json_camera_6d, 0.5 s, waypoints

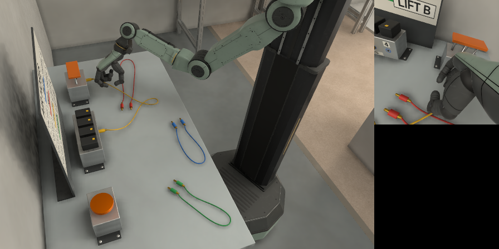R -341 -172 1419, 9 87 49, -98 15 -9, 13, tips 22 34 128, 23 79 131, 8 53 89, -14 48 79. Base. Camera 1013, 5 -67 -74
{"arm": {"position": [-0.341, -0.172, 1.419], "rotation": [0.157, 0.473, -0.867, -0.984, 0.153, -0.094], "gripper": 0.013, "thumb": [0.022, 0.034, 0.128], "index": [0.023, 0.079, 0.131], "middle": [0.008, 0.053, 0.089], "ring": [-0.014, 0.048, 0.079]}, "base": [0.000, 0.000, 0.000]}

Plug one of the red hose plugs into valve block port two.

{"arm": {"position": [-0.304, -0.124, 1.409], "rotation": [0.403, 0.430, -0.808, -0.896, 0.366, -0.252], "gripper": 0.013, "thumb": [0.023, 0.034, 0.128], "index": [0.023, 0.079, 0.131], "middle": [0.008, 0.053, 0.089], "ring": [-0.014, 0.048, 0.080]}, "base": [0.000, 0.000, 0.000]}
